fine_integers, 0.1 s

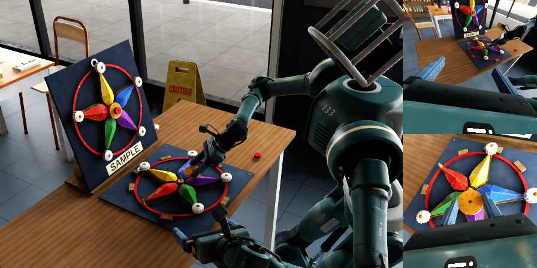R 516 -83 79, 69 12 -71, 17 -99 0, 56. L 437 421 289, 50 -79 -36, -87 -48 -13, 110. Base. Camera 361 1120 975, 9 -84 -53, -100 -10 -1
51621,-8298,7934,-28364,-2429,-11642,5565,43718,42101,28934,18916,-12221,14059,11000,0,0,0

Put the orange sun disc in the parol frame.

52325,-8200,7923,-28362,-2426,-11647,5357,43717,42096,28935,18913,-12224,14060,11000,12,-11,-1
